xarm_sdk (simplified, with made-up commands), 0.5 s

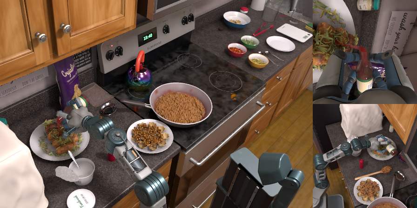R 309 -660 138, 20 -90 -38, -53 -43 73, 54, tips 0 -29 156, 27 0 156, 0 44 157, -47 0 157. Camera 669 395 1178, -47 -59 -66, -83 56 9
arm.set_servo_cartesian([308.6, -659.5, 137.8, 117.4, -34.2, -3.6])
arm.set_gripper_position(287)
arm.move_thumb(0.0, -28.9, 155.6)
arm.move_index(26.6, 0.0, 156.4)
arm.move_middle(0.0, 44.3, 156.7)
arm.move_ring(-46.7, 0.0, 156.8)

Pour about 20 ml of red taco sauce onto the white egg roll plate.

arm.set_servo_cartesian([306.0, -659.8, 139.5, 121.7, -40.6, -6.2])
arm.set_gripper_position(209)
arm.move_thumb(0.0, -0.9, 140.7)
arm.move_index(-14.4, -2.0, 128.4)
arm.move_middle(0.0, -1.6, 134.7)
arm.move_ring(-0.7, -2.0, 135.8)
